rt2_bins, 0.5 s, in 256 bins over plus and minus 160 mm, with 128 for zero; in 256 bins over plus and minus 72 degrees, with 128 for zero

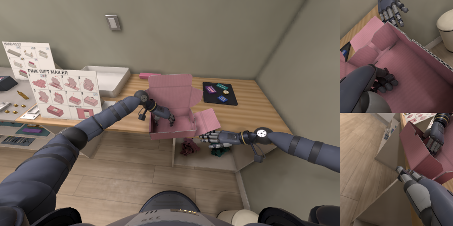R 399 -264 778, 5 16 -99, 32 93 17, 30, tips 56 104 75, 26 144 97, 4 153 102, -14 142 101, -39 121 88. L 529 33 817, 1 0 -100, 4 100 0, 67, tips 17 -5 124, 20 -88 125, 3 -86 125, -12 -88 122, -27 -90 109. Base. Head 0 49. Camera 125 -1 1374, 66 0 -75, 0 -100 0

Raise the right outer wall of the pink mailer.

0 155 141 160 123 130 135 176 128 128 128 128 128 128 129 128 127 126 129 126 128 128 128 128 128 128 128 128 128 84 128 128 128 128 128 128 128 128 128 128 128 128 128 128 128 128 128 128 128 128
